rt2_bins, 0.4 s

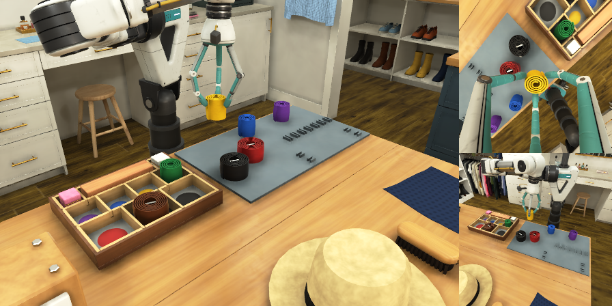R 410 -237 173, 0 -9 -100, -100 1 0, 47, tips 0 -30 199, 26 15 199, -26 15 199. Base. Camera 937 -999 543, -47 73 -49, 84 54 -1

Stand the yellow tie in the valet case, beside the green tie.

0 116 51 128 128 128 128 208 128 128 128 128 128 128 128 128 128 128 128 128
